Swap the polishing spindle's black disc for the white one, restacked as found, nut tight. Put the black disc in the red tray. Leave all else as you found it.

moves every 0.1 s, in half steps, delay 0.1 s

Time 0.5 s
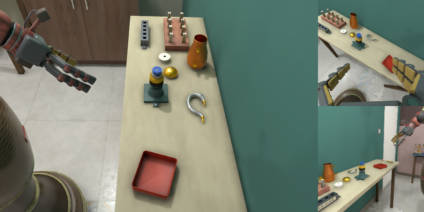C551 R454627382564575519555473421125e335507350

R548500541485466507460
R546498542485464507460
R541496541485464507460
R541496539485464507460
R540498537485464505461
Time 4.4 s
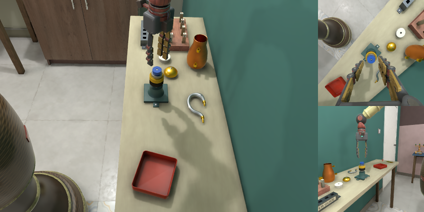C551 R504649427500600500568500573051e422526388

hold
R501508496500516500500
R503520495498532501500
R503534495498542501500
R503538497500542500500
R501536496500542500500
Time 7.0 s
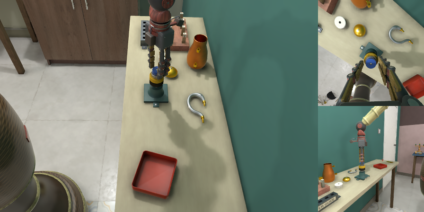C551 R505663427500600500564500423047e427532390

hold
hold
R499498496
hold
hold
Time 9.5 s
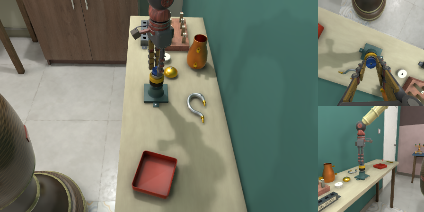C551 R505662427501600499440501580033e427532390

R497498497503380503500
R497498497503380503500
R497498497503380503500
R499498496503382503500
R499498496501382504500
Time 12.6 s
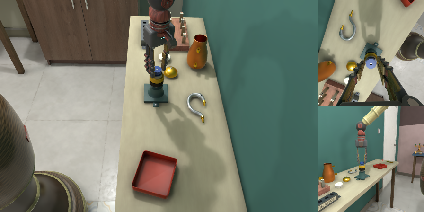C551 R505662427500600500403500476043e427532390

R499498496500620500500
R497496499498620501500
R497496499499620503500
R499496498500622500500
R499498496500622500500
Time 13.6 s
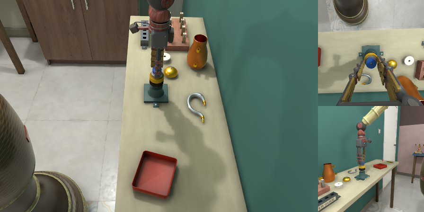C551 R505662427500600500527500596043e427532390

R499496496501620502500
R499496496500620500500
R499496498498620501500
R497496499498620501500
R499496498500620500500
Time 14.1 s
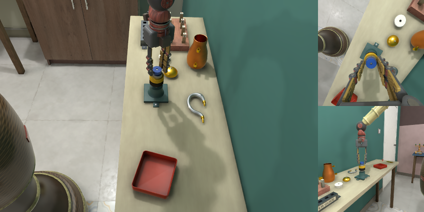C551 R505662427500600500597500526043e427533390

R499496498500620500500
R499496496500620500482
R499496498500620500500
R499498498500612500500
R499498498500574500500
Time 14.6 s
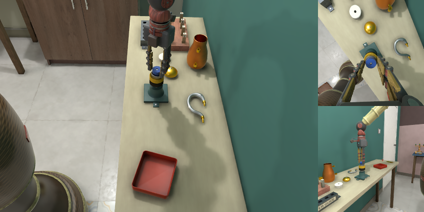C551 R505662427500600500572500431040e427532390

R499496496500524500500
R499496496500460500500
R499496496500410500500
R499496496500384500500
R499496496502380499500
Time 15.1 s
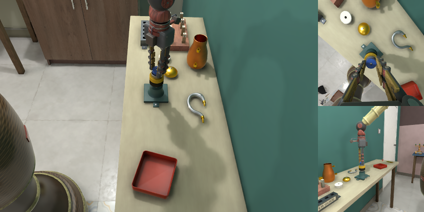C551 R505662427500600500588500452033e427532390

R499496496502380499500
R499496498502380499500
R499496498502380499500
R499496498502380499500
R499496498502380499500
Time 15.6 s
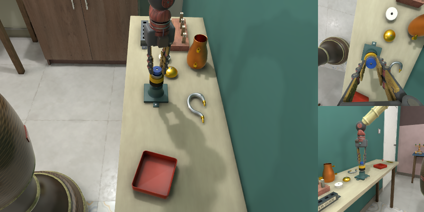C551 R505662427500600499586501551033e427533390

R499496498504380499500
R499496496504380499500
R497496497504380501500
R497496497504380501500
R497496497504378501500
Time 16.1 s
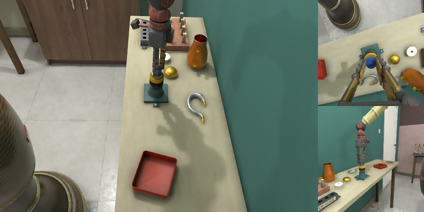C551 R505662427500600499500501600033e427532390

R497496497503378501500
R497496497503380501500
R497496497503380503500
R497496497503380503500
R497496497503380503500
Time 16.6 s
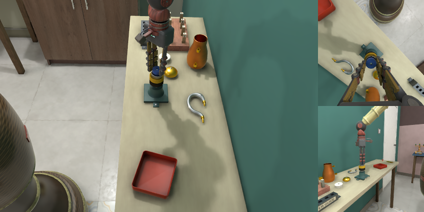C551 R505662427501600499413502550033e426532390

R497496497503380503500
R497496497501380504500
R499496496501380504500
R499496496501380504500
R499496496501380502500
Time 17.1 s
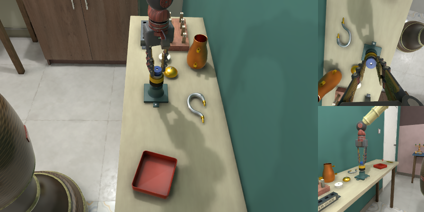C551 R505662427501600500413501450033e426532390

R499496496499380503500
R499496496499378503500
R499496496500378500500
R499496496500386500500
R499496496498426501500
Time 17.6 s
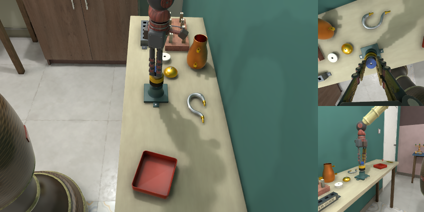C551 R505662427500600501499501400033e427532389

hold
R499496496500494500500
hold
hold
hold
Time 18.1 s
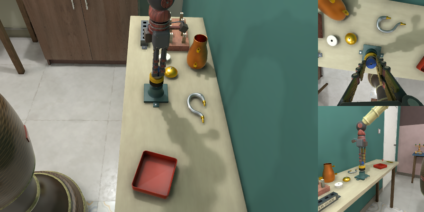C551 R505662427500600501522500402033e427532389

R499496496498502501510
hold
R499496496500500500500
hold
hold
hold
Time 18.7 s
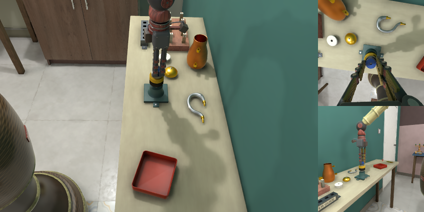C551 R505662427500600501522501402043e427532389

R499498498498526501500
R499496498498570501500
R499496498500604500500
R499496498500618500500
R497496497500620500500
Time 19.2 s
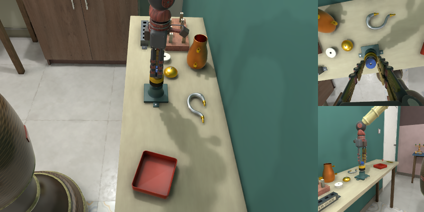C551 R505662427500600500462500407043e427532390

R499496498498620501500
R499496498498620501500
R499498498500620500500
R497498499500620500500
R497496497500620500500
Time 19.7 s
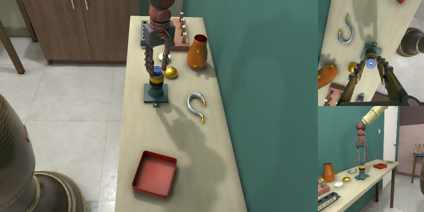C551 R505662427500600500403500476043e427532390

R499496496498620501500
R499496496500622500500
R499498498500622500500
R499496498500620500500
R499496498499620503500
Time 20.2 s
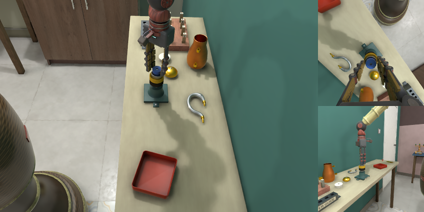C551 R505662427500600500438500579043e427532390

R499496498501620502500
R499496496500620500500
R499496496500620500500
R497496497498620501500
R497498499498620501500
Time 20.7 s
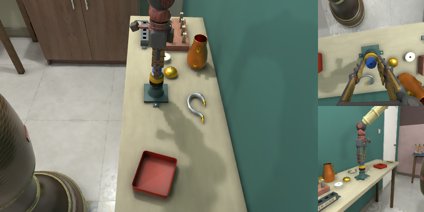C551 R505662427500600500527500596043e427532390

R499498498500620500500
R499496498500620500500
R499496496500620500500
R499496498500620500500
R499496498500620500500
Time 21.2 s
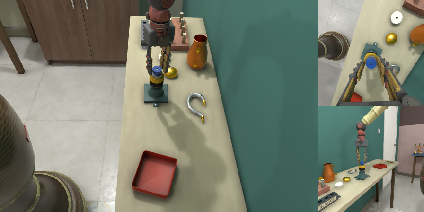C551 R505662427500600500597500525043e427532390

R499496498500620500500
R497496497498620501482
R497496497498620501500
R499496498500596500500
R499496498500552500500
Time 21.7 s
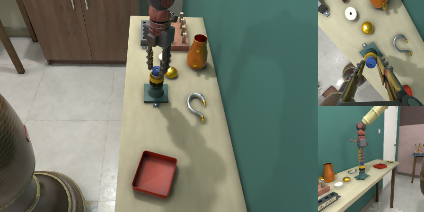C551 R505662427500600500567500426042e427532390

R499496498500490500500
R499496498502432499500
R499496498502394499500
R499496498502382499500
R499496498502380499500
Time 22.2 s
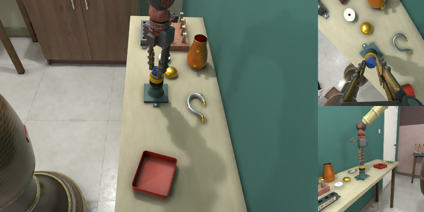C551 R505662427500600500595500470033e427532390

R499496498502380499500
R499496498502380499500
R499496498502380499500
R499496498502380499500
R497496499502378499500
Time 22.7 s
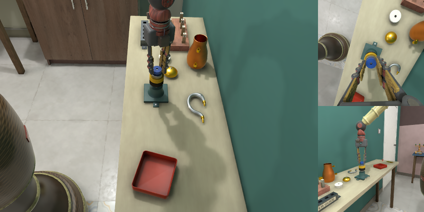C551 R505662427500600499581500559033e427532390

R497494499503378501500
R497494499503380501500
R497494497503380501500
R497494497503380501500
R497494497503380501500
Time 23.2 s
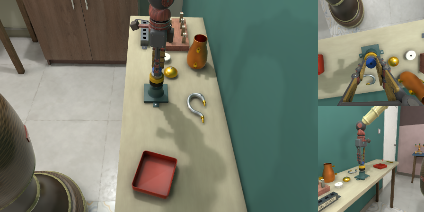C551 R505662427501600499479501598033e426532390

R497494497503380501500
R497494497503380501500
R497494497503380503500
R497494497503380503500
R496494495503380503500
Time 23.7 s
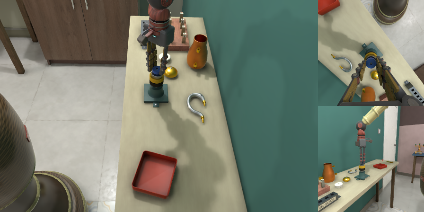C551 R505662427501600499409502541033e426532390

R496492495501380504500
R496492495501380502500
R498492494501380502500
R498492494499380503500
R498492494501380502500
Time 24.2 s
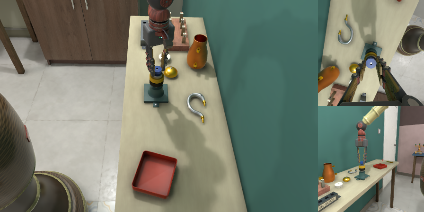C551 R505662427501600500425501434033e426532389

R499492496500380500500
R499492496500378500500
R499492496500378500500
R499492496500404500500
R499492496500450500500
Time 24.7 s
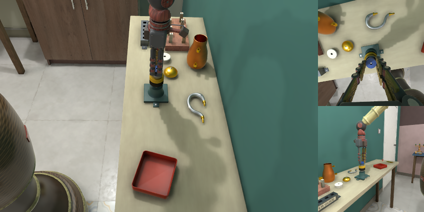C551 R505662427500600500515500401033e426532389

hold
R499492496500498500500
hold
hold
R499496496
hold
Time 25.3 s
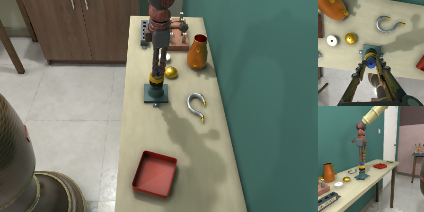C551 R505662427500600500521500402033e426532389

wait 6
R499496498500500500510
hold
hold
hold
hold
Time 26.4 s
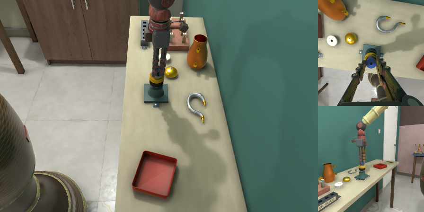C551 R505662427500600500521500402039e427532390

R499498496
hold
R497496497500530500500
R499492496500574500500
R499492496500608500500
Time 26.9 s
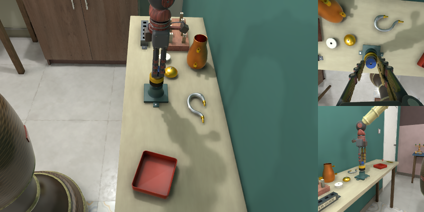C551 R505661427500600500490500401043e426532389

R499494496498618501500
R499498498498620501500
R500498500498620501500
R499498498500620500500
R497496497500620500500
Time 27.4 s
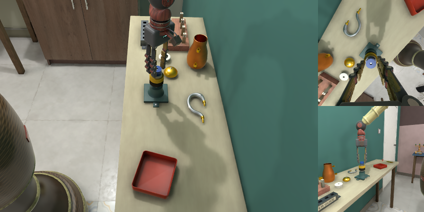C551 R505661427500600500414500449043e427532390

R497496497500620500500
R499496498498620501500
R499498498498620501500
R499498498500620500500
R499498496500620500500
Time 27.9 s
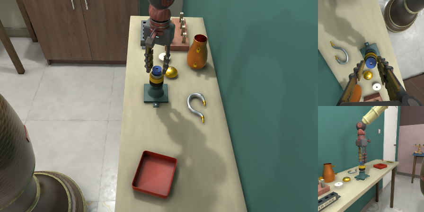C551 R505662427500600500413500549043e426532390

R499496496500620500500
R499496496500620500500
R499496498500620500500
R497498499501620502500
R497498499501620502500
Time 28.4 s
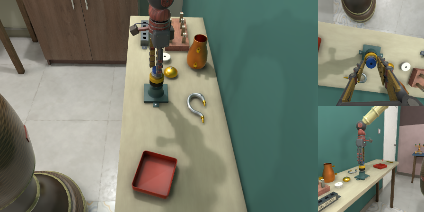C551 R505662427500600500498500600043e426532390

R499498496498620501500
R499496496498620501500
R499496498500620500500
R499496498500622500500
R499496498500620500500
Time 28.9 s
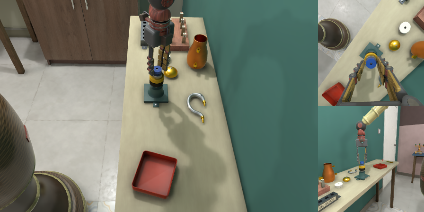C551 R505662427500600500591500542043e427532390

R499498498500620500500
R499498498500620500500
R497498497500620500482
R497496497500620500500
R497496497498620501500
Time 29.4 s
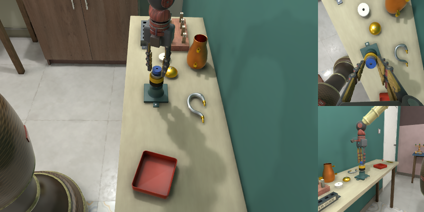C551 R505662427500600500588500452043e426532389

R499496498498592501500
R499498498500546500500
R501496497502484499500
R501496497502426499500
R501496497502392499500
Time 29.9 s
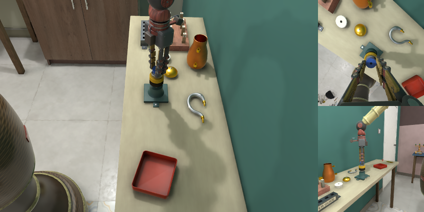C551 R505662427500600500577500436034e427532390

R502496499502380499500
R500496500502378499500
R500496500502378499500
R500496500502378499500
R498496501502378499500
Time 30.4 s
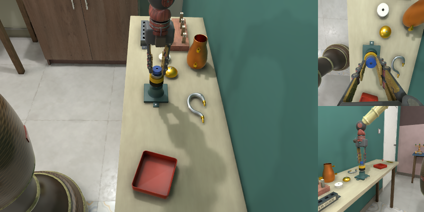C551 R505662427500600499594500533033e427532390

R498496501503378501500
R497494499503378501500
R496494499503378501500
R496494499503378501500
R496494499503378501500
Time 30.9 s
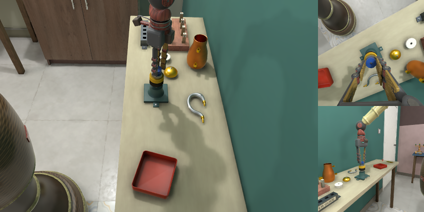C551 R505662427501600499508501600033e426532390

R495494497503378501500
R495494497503378501500
R495494497503378501500
R494494496503378501500
R494494496503380501500
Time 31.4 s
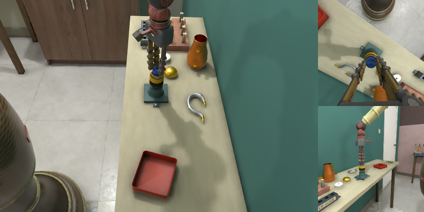C551 R505662427501600500418501557033e426532390

R496494495501380502500
R496494495501378502500
R496492495501378502500
R498492494499380503500
R498492494499380503500
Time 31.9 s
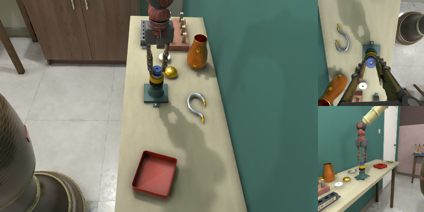C551 R505662427501600500405501468033e426532389

R498492494501378502500
R500492494500378500500
R500492494500378500500
R501498496499380498500
R501498496499380498500
